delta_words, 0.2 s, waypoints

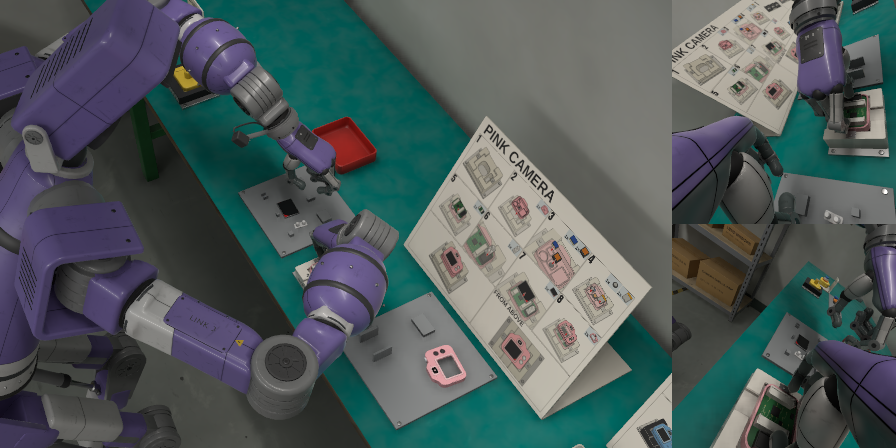R -5 1391 1065, -2 100 -1, -46 0 89, 29, tips 16 17 107, 16 77 108, 6 44 72, -10 40 64. L -38 1343 1212, 0 100 0, -94 0 35, 11, tips 18 -29 107, 17 -65 107, 7 -43 74, -10 -40 66. Base. Camera 1437, 0 76 64, 100 0 0

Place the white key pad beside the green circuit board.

R right 8 up 16 near 9 cw 3 close 1t500501499i500500500m500499502r500501501 L right 0 tipaway 0 close 1t500500500i500500500m500500499r500500499 B500500500
